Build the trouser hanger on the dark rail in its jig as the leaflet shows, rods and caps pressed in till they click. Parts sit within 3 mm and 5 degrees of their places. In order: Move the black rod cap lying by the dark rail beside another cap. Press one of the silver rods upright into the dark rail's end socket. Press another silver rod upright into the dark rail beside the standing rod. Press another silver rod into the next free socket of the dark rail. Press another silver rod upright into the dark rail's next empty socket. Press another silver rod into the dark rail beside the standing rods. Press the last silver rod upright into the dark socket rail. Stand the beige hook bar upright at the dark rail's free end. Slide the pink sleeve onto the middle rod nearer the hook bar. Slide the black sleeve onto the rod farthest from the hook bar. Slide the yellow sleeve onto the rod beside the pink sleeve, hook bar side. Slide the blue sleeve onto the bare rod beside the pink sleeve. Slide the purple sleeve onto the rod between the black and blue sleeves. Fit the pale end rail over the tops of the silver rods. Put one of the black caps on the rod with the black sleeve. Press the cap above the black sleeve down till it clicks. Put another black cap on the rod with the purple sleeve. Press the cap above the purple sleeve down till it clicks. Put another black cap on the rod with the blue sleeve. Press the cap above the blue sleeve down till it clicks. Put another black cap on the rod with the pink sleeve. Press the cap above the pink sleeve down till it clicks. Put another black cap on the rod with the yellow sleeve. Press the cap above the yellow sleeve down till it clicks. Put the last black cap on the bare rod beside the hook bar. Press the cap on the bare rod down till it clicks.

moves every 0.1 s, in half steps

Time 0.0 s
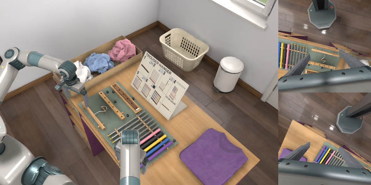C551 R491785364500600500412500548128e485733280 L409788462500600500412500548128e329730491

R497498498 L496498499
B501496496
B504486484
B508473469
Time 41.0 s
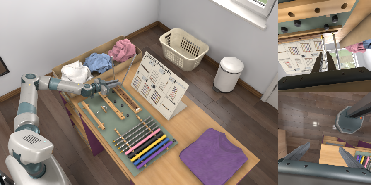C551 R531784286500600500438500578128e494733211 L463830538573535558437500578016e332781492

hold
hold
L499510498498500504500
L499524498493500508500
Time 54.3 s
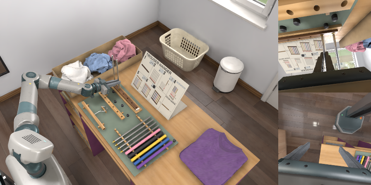C551 R531784286500600500438500578128e494733211 L463829538573534559437500578008e333778492

hold
L499498498
L499502498500500500510
L499502498500500500509
hold
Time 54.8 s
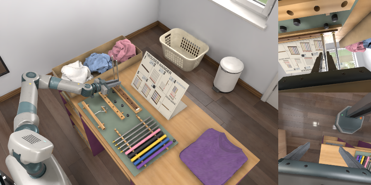C551 R531784286500600500438500578128e494733211 L463829538573534559437500578017e333779492

hold
L497500499
hold
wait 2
L483496487
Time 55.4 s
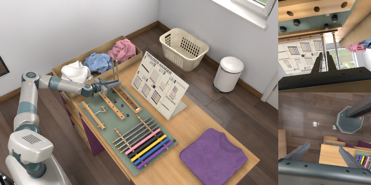C551 R531784286500600500438500578128e494733211 L463830538573534559437500578017e333779492

L467494470
L454496443494500506500
L456500422487500514500
L476508410482500524500
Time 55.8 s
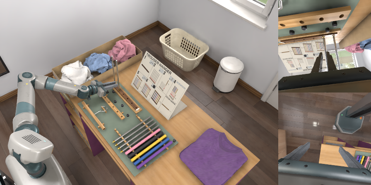C551 R531784286500600500438500578128e494733211 L457829531572538558437501578017e328777491

L502514407475500533500e533470513
L520520406471502537500e560468521
L526520405469502538500e576466524
L525520406469502538500e586468522
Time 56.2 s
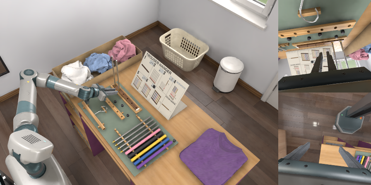C551 R531784286500600500438500578128e494733211 L458832518564556552437500578017e335772493

Re498494501 L523518407470500540500e595468522
L522518405470500540500e603468520
Re499494503 L522518405470500540500e607468515
L522518405467500539500e609470509
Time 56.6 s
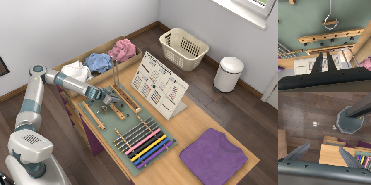C551 R531785286500600500438500578128e493733211 L463836500547579538437500578017e350767497

L522514405467500539500e613470505
L521512403469500538500
L521512403469500538500
L519514404469500538500
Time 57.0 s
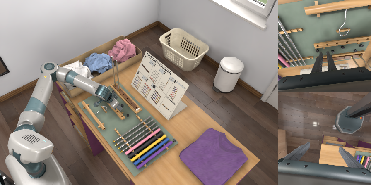C551 R531784286500600500437500578128e493732211 L467838484528593522437500578017e369763497

L520512406469500538500
L519510404469500538500
L519508404469502538500e614496474
L519508404469502538500e616502469
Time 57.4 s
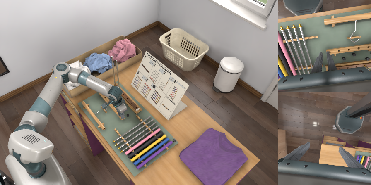C551 R531785286500600500438500578128e493732211 L471841468506600505437500578017e388762494

L520508406469500538500e609506466
L520508406469500538500
L519512409471500537500
L516524422476500530500
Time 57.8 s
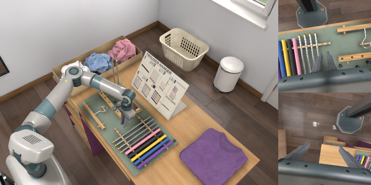C551 R531785285500600500438500578128e493733211 L475842452483598487437500578017e406764488

L510536441481500523500
L504532466489500513500
hold
hold
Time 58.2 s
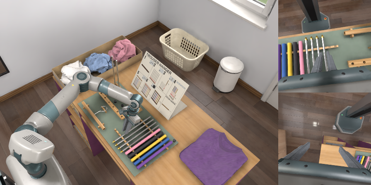C551 R531785286500600500438500578128e493733211 L477847445473594479437500578017e414769484

hold
hold
hold
hold
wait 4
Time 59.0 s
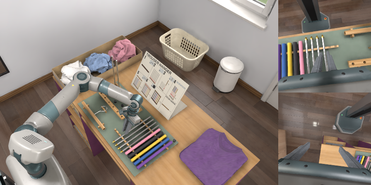C551 R531785285500600500438500578128e493733211 L477847445473594479437500578017e414769484

L497514502
L497530502
L497542502
L497540499
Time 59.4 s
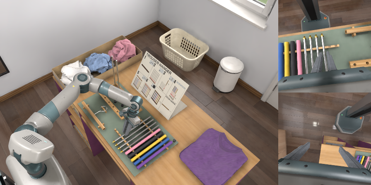C551 R531785286500600500438500578128e493733211 L477852445473594479437500578017e414771484

L497528499
hold
hold
hold
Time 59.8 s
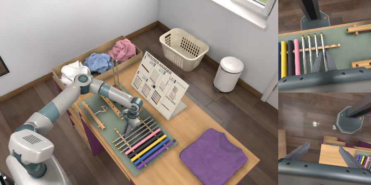C551 R531785285500600500438500578128e493733211 L477855445473594479437500578017e415774484

L498498501500500500483
hold
hold
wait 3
L496472509502500496500
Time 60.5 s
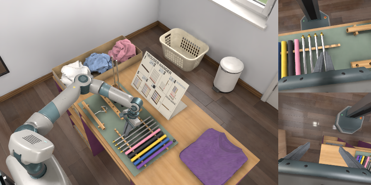C551 R531785285500600500438500578128e493733211 L477855445473594479437500578008e415774484

L495446519505500493500e484460512
L495434544513500483500
L494440563521500472500
L493454580527500466500
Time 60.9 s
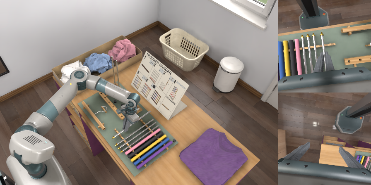C551 R531785286500600500437500578128e493733211 L476846451481597485437500578008e409766487

L494462586528500464500
L493466589529500463500
L496464590529500463500
L495464588529500463500
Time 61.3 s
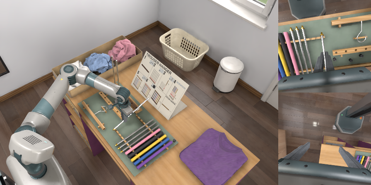C551 R531785286500600500438500578128e493733211 L476841465502600502437500578008e394761492

L495464588529500463500
L493466589529500463500e416490518
L493466589529500463500
L493466589529500463500
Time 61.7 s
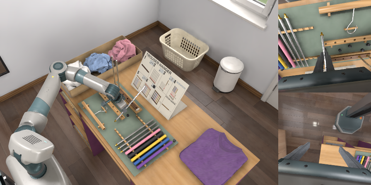C551 R531784285500600500438500578128e493733211 L475836479521596516437500578008e379759496

L492468587529500463500
L494470586531500462500
L494470586531500462500
L492470587531500462500
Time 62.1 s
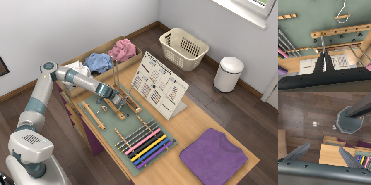C551 R531785286500600500438500578128e493733211 L474830495543584534437500578008e365762497

L492470587529500463500
L491472586529500463500e425526497
L491472586529500463500
L490472584531500462500
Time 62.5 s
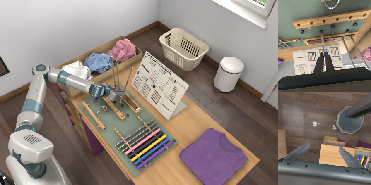C551 R531785286500600500438500578128e493733211 L473826508557568546437500578008e352767497

L490472584531500462500
L489474582529500463500
L488482576527500466500
L489502554520500475500
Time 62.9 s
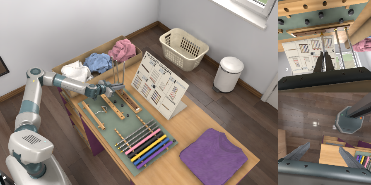C551 R531784286500600500438500578128e493733211 L472822524570543557437500578008e342774495

L493520532513500483500
L496522514
hold
hold
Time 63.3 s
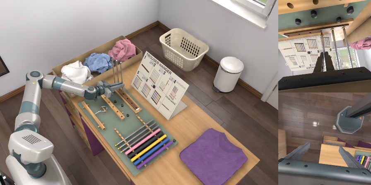C551 R531784286500600500438500578128e493733211 L471825528573535559437500578008e340778494

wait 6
L499498498
hold
hold
L499500498
L501502497
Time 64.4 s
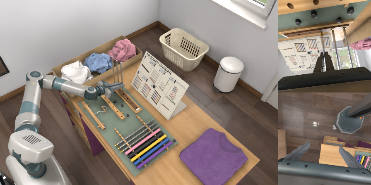C551 R531784286500600500438500578128e493733211 L471825528573535559437500578008e340779494

L499506498
L499510498
L499514498
L499518498
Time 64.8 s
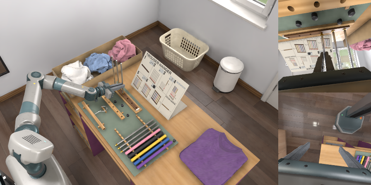C551 R531784286500600500438500578128e493733211 L471827528573535559437500578008e340780494

L499524498e507506501
L497528499498500501500
L497528499
L497530499498500504500
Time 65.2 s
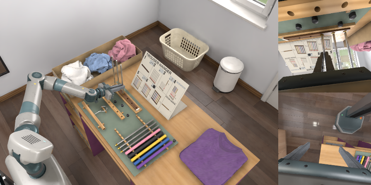C551 R530784285500600500437500578128e493733211 L471830528573534559437500578008e341780494

L497532499
L498530501
L498520501495500503500
L497506499
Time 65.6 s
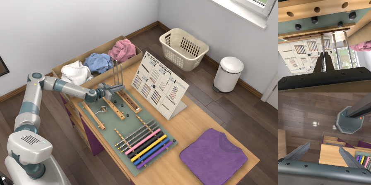C551 R531785285500600500437500578128e494733211 L471830528573534559437500578008e341781494

L497496499497502502500
L496490498498502501500
L496488498
hold
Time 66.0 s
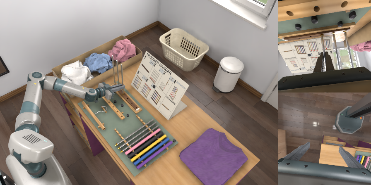C551 R531785286500600500438500578128e493733211 L471830528573535559438500578008e341781494

hold
hold
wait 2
L498500497
L498502497500500500510
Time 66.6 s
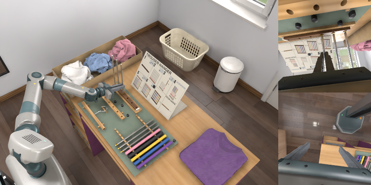C551 R531784286500600500438500578128e493733211 L471829528574534559438500578008e340780494

L498504497498500501509
hold
L498502501
L498500501
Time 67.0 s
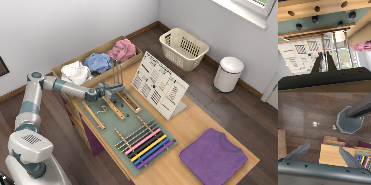C551 R531784286500600500438500578128e493733211 L471829528573535558438500578017e341780494

hold
hold
L481496488
L465494471
L452496444495500507500e467486494
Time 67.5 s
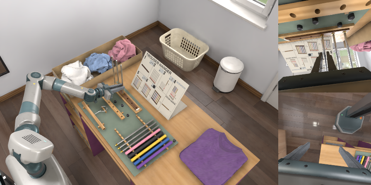C551 R531785286500600500438500578128e493733211 L469829526573535558438500578017e339780494

L454500423489500513500e477478497
L476506413482500524500e510468506
L498514411477500532500
L515518413471500537500
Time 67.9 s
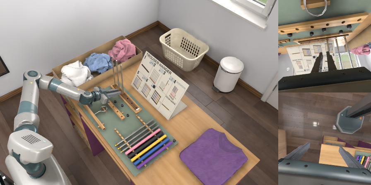C551 R530784286500600500438500578128e493733211 L464830513569548555437500578017e338776494

L521522412469500538500
L521520412469500538500
L520518410469500538500
L519518411470500540500e603462511
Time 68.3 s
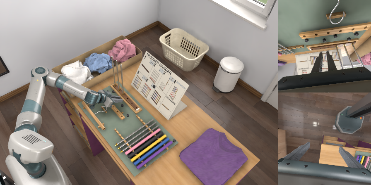C551 R531785286500600500438500578128e494733211 L468834499556570545437500578017e352771497

L518516410470500540500
L518516410470500540500
L518514410469500538500
L518514410467500539500
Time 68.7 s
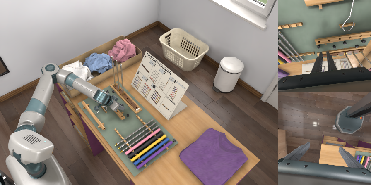C551 R531785286500600500438500578128e493733211 L472837484537587531437500578017e369766497

L517514408467500539500
L517514408469500538500e609484482
L515512409469500538500e605486477
L516510410469500538500
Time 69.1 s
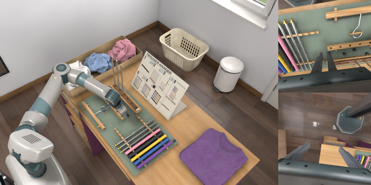C551 R531784286500600500438500578128e493732211 L475839469517598514437500578017e387763495

L516510410469500538500
L518506410469502538500
L516506410471500537500
L516510410471500537500
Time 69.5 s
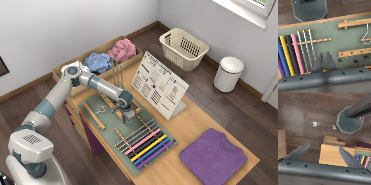C551 R531785286500600500438500578128e493733211 L478841456497600498437500578017e404764489

L513514414470500536500
L511526427474500531500
L510534444481500523500
L504530466489500513500
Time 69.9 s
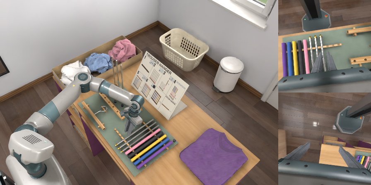C551 R531785285500600500438500578128e493733211 L481845441475595481437500578017e418770482

hold
hold
hold
hold
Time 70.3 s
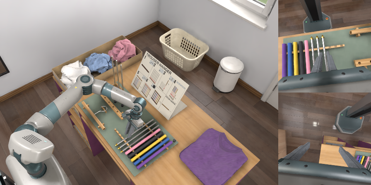C551 R531784286500600500438500578128e493733211 L481847439473594479437500578017e420772481

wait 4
L497500502
hold
hold
hold
L498514501
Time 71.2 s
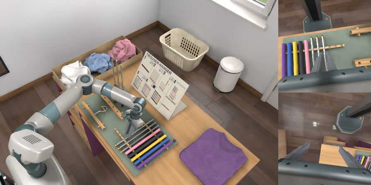C551 R531785286500600500438500578128e493733211 L481847439473594479437500578017e419772481

L498528501e502512496
L497540502e504520495
L497540502e502520496
L497528502e507514496
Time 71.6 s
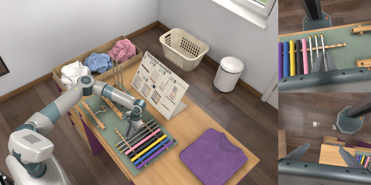C551 R531785286500600500438500578128e493733211 L481853439473594479437500578017e420774481

L498514501
hold
L497498499
hold
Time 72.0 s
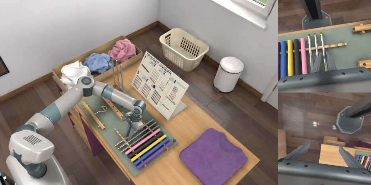C551 R531785285500600500438500578128e493733211 L481855439473594479437500578017e420775481

L497498499500500500483
hold
hold
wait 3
L498472508502500496500
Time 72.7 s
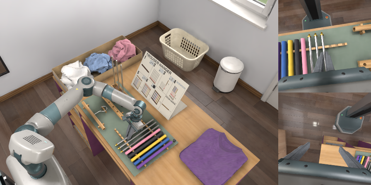C551 R531785285500600500438500578128e493733211 L481855439473594479437500578008e420775481

L496446518507500492500
L496434541515500482500
L495440560521500472500
L497454575525500467500
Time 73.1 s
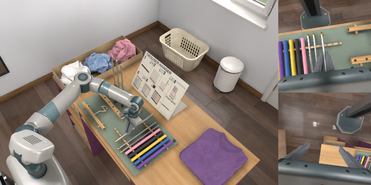C551 R531785286500600500437500578128e493733211 L481846445481597485437499578008e414769484

L499462583528500464500
L499466583528500464500
L500464585529500463500
L497464584529500463500e422474528
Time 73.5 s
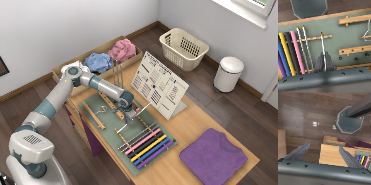C551 R531785286500600500438500578128e493733211 L481841459502600501437500578008e401763490

L497464584529500463500e423480526
L497466584529500463500e419484523
L496468583529500463500
L496468583529500463500
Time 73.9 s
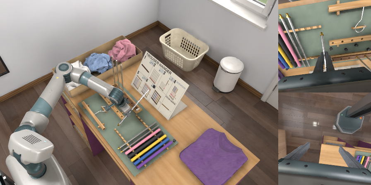C551 R531785286500600500438500578128e493734211 L481835473523596518437500578008e388760494

L498464582529500463500
L498468582529500463500
L496470583531500462500
L496470583531500462500
